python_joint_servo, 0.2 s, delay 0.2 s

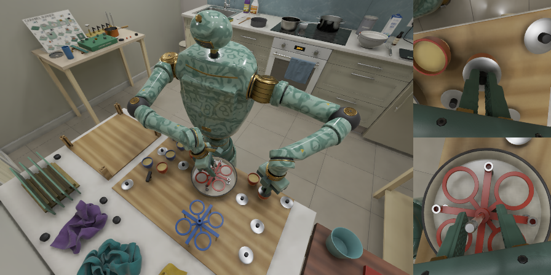R joints 90 -1 -90 86 -111 79 -47, 399 161 81, -14 40 -91, 94 34 0, 38. L joints 111 83 -113 122 115 -96 38, 379 391 70, 1 -1 -100, 50 86 0, 10. Torso joints 297. Base. Camera 808 335 773, -60 -31 -74, -46 89 0
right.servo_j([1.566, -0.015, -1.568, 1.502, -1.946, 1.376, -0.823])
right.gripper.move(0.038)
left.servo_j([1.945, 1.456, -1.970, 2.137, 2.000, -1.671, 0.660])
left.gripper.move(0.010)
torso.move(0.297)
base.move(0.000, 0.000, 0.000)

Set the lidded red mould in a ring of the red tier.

right.servo_j([1.726, -0.002, -1.480, 1.534, -1.852, 1.503, -0.830])
right.gripper.move(0.031)
left.servo_j([2.027, 1.456, -1.896, 2.176, 2.164, -1.838, 0.758])
left.gripper.move(0.000)
